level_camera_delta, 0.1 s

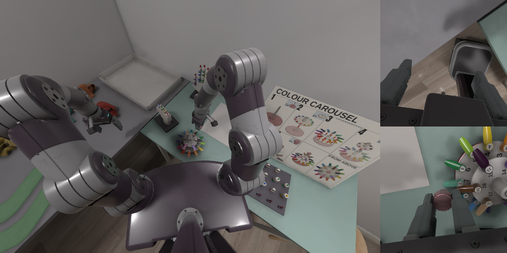R 55 641 375, 0 100 0, -58 0 -81, 27. L -409 565 317, 0 100 1, 99 0 14, 94. Base. Camera 748, 0 86 50, 100 0 0

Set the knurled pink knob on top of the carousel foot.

R495492487500451500496 L500500500
